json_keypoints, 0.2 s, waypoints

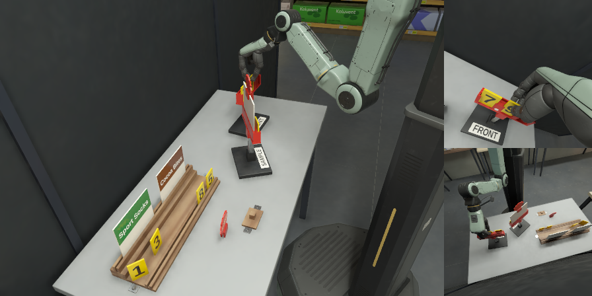R 556 40 234, 4 3 -100, 96 28 5, 5, tips 19 42 148, 30 65 151, 7 68 150, -14 52 67. Base. Camera -335 878 843, 63 -48 -62, -64 -77 -6
{"arm": {"points": [551.4, 36.1, 354.2, 544.0, 36.7, 233.8, 568.1, 43.7, 235.0], "thumb": [18.6, 42.2, 148.2], "index": [30.1, 64.9, 150.6], "middle": [7.4, 67.9, 150.3], "ring": [-13.9, 52.1, 67.1]}, "base": [0.0, 0.0, 0.000]}

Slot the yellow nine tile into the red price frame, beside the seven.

{"arm": {"points": [552.9, 46.7, 379.2, 535.1, 43.9, 258.4, 578.1, 56.9, 260.1], "thumb": [19.6, 31.2, 148.2], "index": [30.1, 78.9, 150.6], "middle": [7.4, 77.9, 149.3], "ring": [-13.9, 48.1, 75.1]}, "base": [-0.1, 0.0, 0.001]}
